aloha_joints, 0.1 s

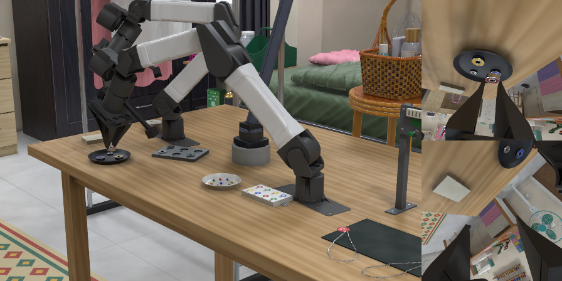R joints -44 -43 130 61 61 -5, 231 -354 156, 67 3 -74, 37 85 37, 75. L joints 62 44 63 41 84 -11, 306 -188 52, 15 -52 -84, 96 27 1, 21. Camera 1032 1407 559, -52 -81 -28, -84 55 -1
[1.085, 0.761, 1.105, 0.716, 1.461, -0.189, 0.28, -0.769, -0.755, 2.272, 1.073, 1.060, -0.088, 1.00]

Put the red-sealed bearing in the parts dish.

[1.082, 0.765, 1.105, 0.705, 1.463, -0.183, 0.24, -0.769, -0.755, 2.272, 1.073, 1.060, -0.088, 1.00]
